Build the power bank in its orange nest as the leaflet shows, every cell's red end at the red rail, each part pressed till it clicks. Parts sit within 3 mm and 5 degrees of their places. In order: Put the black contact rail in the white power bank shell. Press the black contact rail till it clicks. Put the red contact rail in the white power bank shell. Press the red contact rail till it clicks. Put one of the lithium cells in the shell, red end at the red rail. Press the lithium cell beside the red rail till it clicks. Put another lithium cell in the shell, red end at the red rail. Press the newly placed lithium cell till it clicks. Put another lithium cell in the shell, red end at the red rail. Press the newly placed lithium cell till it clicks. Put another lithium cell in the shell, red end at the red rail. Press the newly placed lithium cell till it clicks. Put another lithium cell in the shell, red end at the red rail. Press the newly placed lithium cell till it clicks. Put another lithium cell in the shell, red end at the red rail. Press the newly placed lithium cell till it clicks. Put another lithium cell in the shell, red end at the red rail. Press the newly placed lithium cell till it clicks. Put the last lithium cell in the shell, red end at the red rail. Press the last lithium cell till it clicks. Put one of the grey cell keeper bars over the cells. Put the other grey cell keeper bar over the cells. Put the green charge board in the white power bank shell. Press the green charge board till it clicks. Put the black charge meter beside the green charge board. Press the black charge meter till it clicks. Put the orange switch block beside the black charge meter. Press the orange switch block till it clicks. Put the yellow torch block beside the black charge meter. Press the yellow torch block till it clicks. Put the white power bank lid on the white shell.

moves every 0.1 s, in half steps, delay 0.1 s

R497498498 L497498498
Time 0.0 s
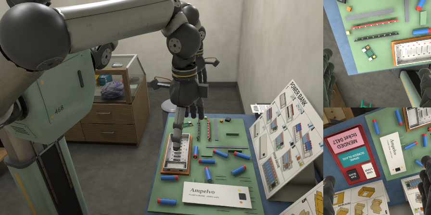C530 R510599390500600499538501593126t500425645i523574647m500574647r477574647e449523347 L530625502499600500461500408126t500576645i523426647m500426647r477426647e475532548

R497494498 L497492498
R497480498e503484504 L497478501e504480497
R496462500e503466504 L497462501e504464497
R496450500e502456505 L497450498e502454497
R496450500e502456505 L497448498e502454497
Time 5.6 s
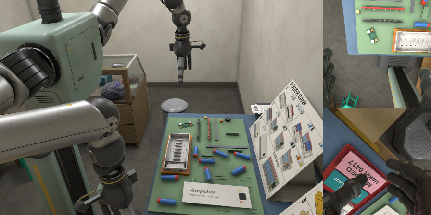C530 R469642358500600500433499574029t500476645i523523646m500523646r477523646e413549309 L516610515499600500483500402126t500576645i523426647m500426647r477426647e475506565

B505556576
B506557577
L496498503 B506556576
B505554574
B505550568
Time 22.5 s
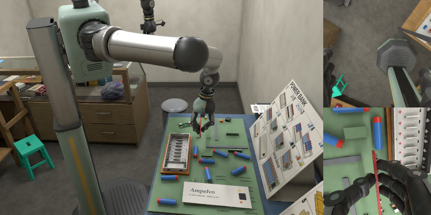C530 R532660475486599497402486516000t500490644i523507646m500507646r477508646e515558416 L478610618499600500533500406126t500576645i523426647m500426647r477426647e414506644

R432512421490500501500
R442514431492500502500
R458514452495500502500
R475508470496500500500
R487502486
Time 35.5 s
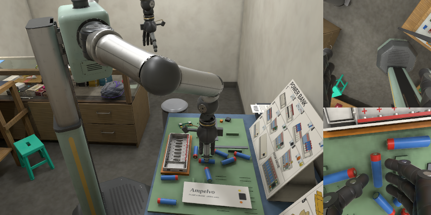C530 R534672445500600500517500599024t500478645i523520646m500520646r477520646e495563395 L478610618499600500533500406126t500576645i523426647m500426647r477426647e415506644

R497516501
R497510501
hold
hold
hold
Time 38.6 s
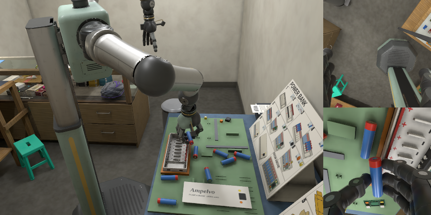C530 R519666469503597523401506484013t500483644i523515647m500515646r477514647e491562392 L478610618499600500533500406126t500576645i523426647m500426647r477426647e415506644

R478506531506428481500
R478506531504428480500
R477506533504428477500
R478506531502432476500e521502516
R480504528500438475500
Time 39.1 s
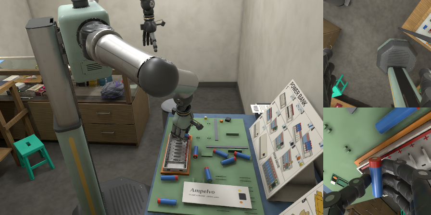C530 R514668478501596529435523427013t500483644i523515647m500515646r477514647e494564394 L478610618499600500533500406126t500576645i523426647m500426647r477426647e415506644

R484502525499446477500
R485502519500458484500
R490502510499474490500
R495500504500488496500
hold
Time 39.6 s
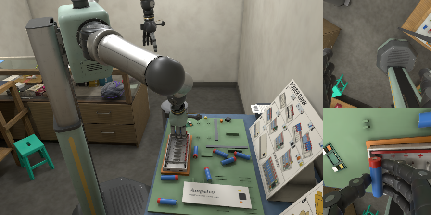C530 R510670485505595530484531406013t500483644i523515647m500515646r477514647e498565397 L478610618499600500533500406126t500576645i523426647m500426647r477426647e415506644

hold
hold
hold
R496504500498498499500
R496508500497496501500
R496510500
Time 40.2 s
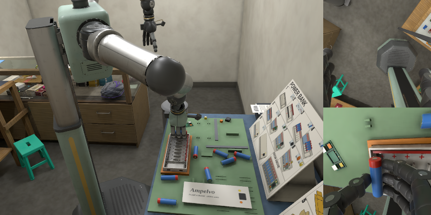C530 R509670485504595530486531406013t500483644i523515647m500515646r477514647e498565397 L478610618499600500533500406126t500576645i523426647m500426647r477426647e415506644

R497510498
R498508499
R498504499
hold
hold
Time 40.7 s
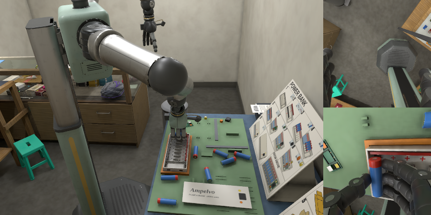C530 R509673485503595530487530406013t500483644i523515647m500515646r477514647e499566398 L478610618499600500533500406126t500576645i523426647m500426647r477426647e415506644

hold
R497500501t500504499i500496499m500498499r500496499
Rt500501500i500499500m500499500r500499500
R498500499t500499500i500501500m500501500r500501500
Ri500501500
Rt500499500i500501500m500501500r500501500
R497498501i500502500m500502500r500501500
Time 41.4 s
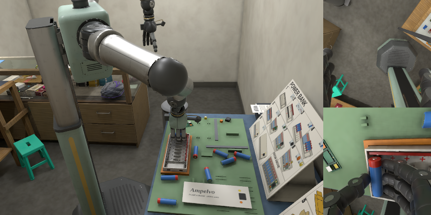C530 R509673485503595530487530406016t500481645i523516647m500516646r477516647e499566398 L478610618499600500533500406126t500576645i523426647m500426647r477426647e415506644

R496490507t500497500i500503500m500503500r500503500
R496482516i500504500m500503500r500505500
R495484522m500503500
R495492522501502498500
R495498518
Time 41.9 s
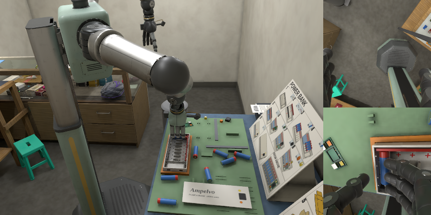C530 R508671488503595530487530406022t500479645i523520647m500519646r477520647e501565400 L478610618499600500533500406126t500576645i523426647m500426647r477426647e415506644

R494500510
R496508503
R498514499
R498514499
R498512499r500501500
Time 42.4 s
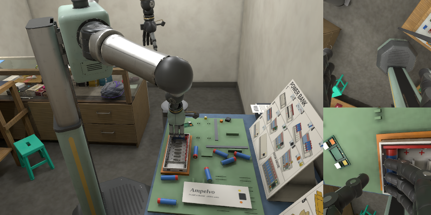C530 R508672490504595530486531406024t500478645i523519646m500520646r477520647e503567402 L478610618499600500533500406126t500576645i523426647m500426647r477426647e415506644

hold
Ri500503501m500502501r500503501
Ri500504501m500503502
Ri500505502m500504502r500504502
R499508502
R504498500i500506502m500504502r500505502e504492505
R507492499m500504502e502490501
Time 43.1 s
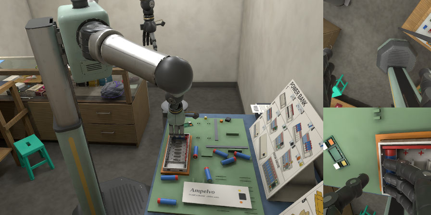C530 R508672490505595530486530406023t500478645i523518646m500519646r477519646e504567402 L478610618499600500533500406126t500576645i523426647m500426647r477426647e415506644

R514492499500502500500m500504502r500504501
R515498497i500502500m500500499r500499500
R511504497i500499500m500498499r500498499
R503508499i500498499
R500506500i500499500
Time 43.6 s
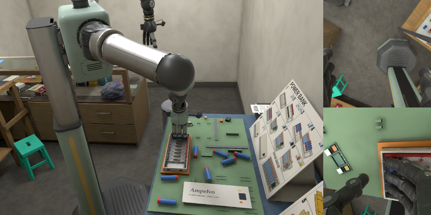C530 R511672490504595530485530406025t500478645i523522647m500521647r477521647e504565403 L478610618499600500533500406126t500576645i523426647m500426647r477426647e415506644

R500506500
R496506500
R493506501
R488504500i500502501m500502501
R486504501
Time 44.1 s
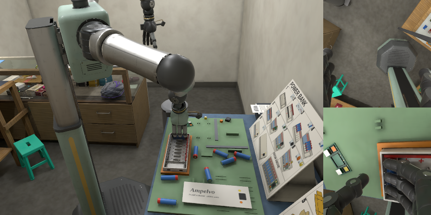C530 R511672490505595529485530406023t500478645i523519646m500519646r477519646e505566403 L478610618499600500533500406126t500576645i523426647m500426647r477426647e415506644

R486504501i500503501m500503501r500502501
R484504500
R487504499
R487504499i500504502m500504502
Rr500503502
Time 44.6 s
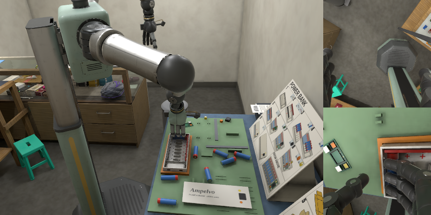C530 R509672491505595530486530406023t500478645i523519646m500519646r477519646e505566403 L478610618499600500533500406126t500576645i523426647m500426647r477426647e415506644

R489504499m500504501
R490500497i500504501m500504501
R492496498i500504501m500504501r500503501
R494494499i500504501
R496494500500500500500
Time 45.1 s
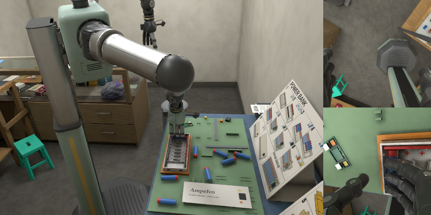C530 R508672490505595530485530406025t500478645i523522647m500522647r477521647e504566403 L478610618499600500533500406126t500576645i523426647m500426647r477426647e415506644

Rm500500499r500499499
Ri500499499m500498499
Ri500497499
hold
R498500499m500499500
R498506499
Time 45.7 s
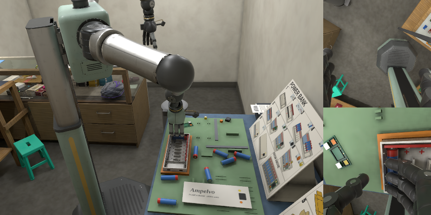C530 R508671490505595530485530406025t500478645i523521647m500521647r477521647e504566403 L478610618499600500533500406126t500576645i523426647m500426647r477426647e415506644

R498512499
R498512499
R498512499
Ri500502501
R499510502i500503501m500502501
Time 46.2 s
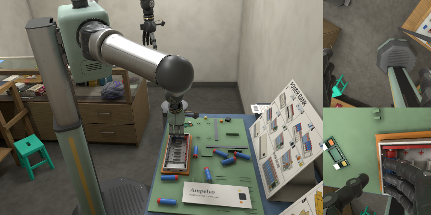C530 R508672490505595529486530406023t500478645i523519646m500519646r477519646e504566403 L478610618499600500533500406126t500576645i523426647m500426647r477426647e415506644

Rm500503502r500503502
Ri500504502
R498506499i500505502m500504502
R496488486500500500500r500504502
R492468468497500501500m500504502
